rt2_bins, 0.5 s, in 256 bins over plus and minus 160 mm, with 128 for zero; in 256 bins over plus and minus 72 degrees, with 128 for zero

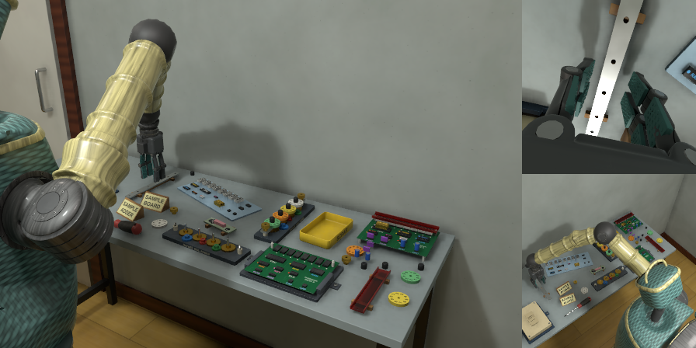R 785 184 53, 1 1 -100, -9 -100 -1, 48. Base. Camera -483 -908 715, 82 43 -38, 46 -89 0

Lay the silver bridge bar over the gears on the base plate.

0 127 128 110 128 128 129 171 128 128 128
